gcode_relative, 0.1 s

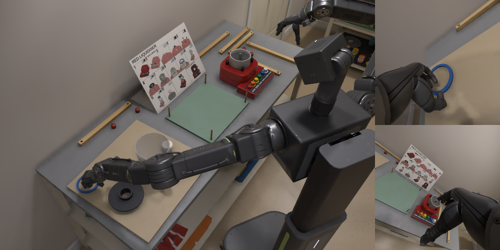R 449 -153 1285, 0 0 -100, 94 35 0, 81, tips 13 -10 103, 18 88 105, 3 90 105, -11 90 102, -24 88 86. L 369 741 872, 0 0 -100, -67 -74 0, 12, tips 14 -22 91, 15 -57 91, 5 -37 62, -8 -34 56, -17 -33 50. Base. Camera -468 661 2051, 62 -25 -74, -39 -92 -1

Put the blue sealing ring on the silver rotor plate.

T2 G91 G1 X0.3 Y-1.0 Z-6.3
